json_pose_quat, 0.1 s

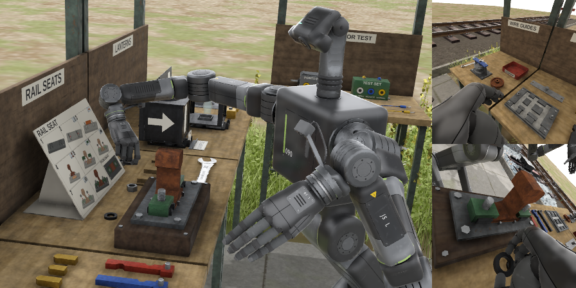R 401 -469 132, 0 0 -100, -22 98 0, 21, tips 17 22 107, 17 71 108, 7 45 63, -10 42 56, -22 41 51. L 418 402 320, 32 -56 -77, -87 -50 0, 96, tips 15 12 123, 21 -106 124, 4 -106 125, -13 -107 122, -28 -104 102. Base. Camera 876 1247 794, -39 -87 -31, -92 39 6
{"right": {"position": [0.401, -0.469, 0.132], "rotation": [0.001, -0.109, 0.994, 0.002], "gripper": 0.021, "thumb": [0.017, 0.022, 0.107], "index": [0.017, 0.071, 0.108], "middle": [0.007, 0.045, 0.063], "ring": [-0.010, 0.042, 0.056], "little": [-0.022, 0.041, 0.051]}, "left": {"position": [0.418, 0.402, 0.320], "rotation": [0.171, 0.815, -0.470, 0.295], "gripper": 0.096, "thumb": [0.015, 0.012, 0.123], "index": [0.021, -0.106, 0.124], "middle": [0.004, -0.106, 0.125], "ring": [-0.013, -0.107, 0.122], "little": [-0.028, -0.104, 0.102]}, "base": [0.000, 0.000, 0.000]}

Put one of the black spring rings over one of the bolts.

{"right": {"position": [0.397, -0.433, 0.173], "rotation": [-0.004, -0.161, 0.987, 0.001], "gripper": 0.006, "thumb": [0.017, 0.029, 0.104], "index": [0.018, 0.063, 0.104], "ring": [-0.010, 0.043, 0.056], "little": [-0.021, 0.041, 0.051]}}
